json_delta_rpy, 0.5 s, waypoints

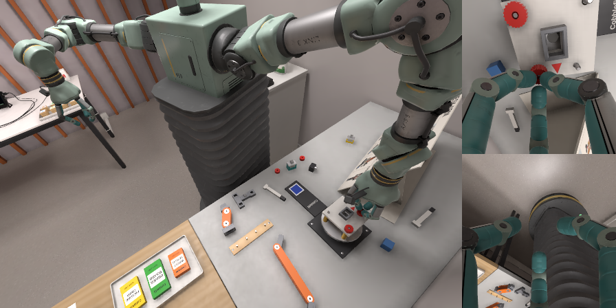R 398 -335 314, 0 0 -100, -100 0 0, 44, tips 0 -30 146, 26 15 146, -26 15 146. L 47 608 132, 0 0 -100, 8 -100 0, 6, tips 0 10 146, 11 -6 145, -10 -6 146. Base. Camera 469 580 725, -44 -53 -72, -66 74 -14

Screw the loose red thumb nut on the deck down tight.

{"right": {"position": {"x": -0.2, "y": 0.0, "z": 0.3}, "rotation": {"roll": 0.1, "pitch": 0.0, "yaw": 0.0}, "thumb": {"thumb_x": 0.0, "thumb_y": -0.7, "thumb_z": -0.4}, "index": {"index_x": 0.2, "index_y": 0.3, "index_z": 0.1}, "middle": {"middle_x": -0.2, "middle_y": 0.3, "middle_z": 0.1}}, "left": {"position": {"x": 0.4, "y": 0.2, "z": -9.5}, "rotation": {"roll": 0.1, "pitch": -0.2, "yaw": 19.8}, "grip": 0.00, "thumb": {"thumb_x": 0.0, "thumb_y": -2.6, "thumb_z": -0.5}, "index": {"index_x": -3.8, "index_y": 2.3, "index_z": -1.6}, "middle": {"middle_x": 3.5, "middle_y": 2.3, "middle_z": -1.5}}}
